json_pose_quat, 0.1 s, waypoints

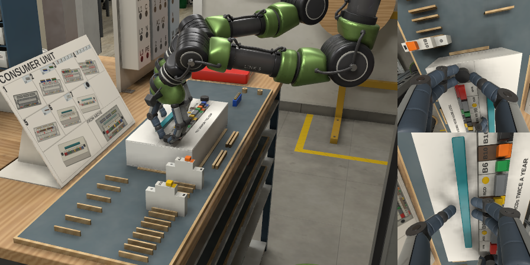R 566 144 982, 0 0 -100, -100 9 0, 25, tips 0 -22 145, 12 20 147, -12 21 146. L 531 296 987, 0 0 -100, 94 -35 0, 17, tips 0 17 146, 12 -17 147, -12 -16 146. Base. Camera 214 1382 1509, 20 -89 -41, -97 -22 1
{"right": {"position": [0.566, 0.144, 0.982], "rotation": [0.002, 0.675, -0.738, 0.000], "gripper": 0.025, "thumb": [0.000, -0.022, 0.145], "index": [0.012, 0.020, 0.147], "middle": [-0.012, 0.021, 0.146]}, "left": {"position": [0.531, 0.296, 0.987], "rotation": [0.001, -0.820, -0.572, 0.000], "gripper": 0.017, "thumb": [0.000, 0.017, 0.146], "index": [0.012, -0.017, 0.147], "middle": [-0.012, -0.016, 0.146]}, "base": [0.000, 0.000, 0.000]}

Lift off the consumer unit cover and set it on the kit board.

{"right": {"position": [0.565, 0.144, 0.981], "rotation": [0.004, 0.675, -0.737, -0.001], "gripper": 0.026, "middle": [-0.012, 0.020, 0.146]}, "left": {"rotation": [0.001, -0.820, -0.572, 0.001], "gripper": 0.002, "thumb": [0.000, 0.013, 0.144], "index": [0.012, -0.014, 0.146], "middle": [-0.012, -0.013, 0.145]}}
